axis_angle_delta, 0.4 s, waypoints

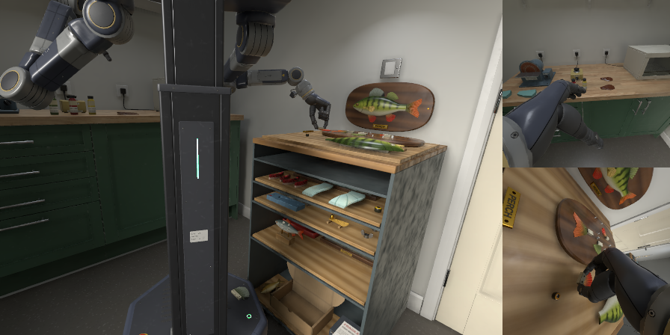R 180 -551 921, -33 4 -94, -10 -99 0, 11, tips 15 29 124, 15 66 125, 6 44 64, -10 41 57, -22 41 52. L 400 320 1160, 51 -39 -76, -77 -61 -21, 96, tips 15 12 123, 21 -106 124, 4 -106 125, -13 -107 122, -28 -104 102. Base. Camera -756 44 1010, 92 -29 -26, -28 -96 4

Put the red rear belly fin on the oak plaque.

right position: -1.0 -5.8 1.1; rotation: 0.00 0.00 1.00 33.2; gripper: 0.0; thumb: 0.1 1.1 -0.3; index: 0.1 -1.2 -0.3; middle: 0.0 0.1 0.0; ring: -0.1 0.1 -0.1; little: 0.0 0.0 0.0
left position: 0.0 -0.1 0.0; rotation: 0.50 -0.83 0.22 0.1
base: 0.0 0.0 0.0
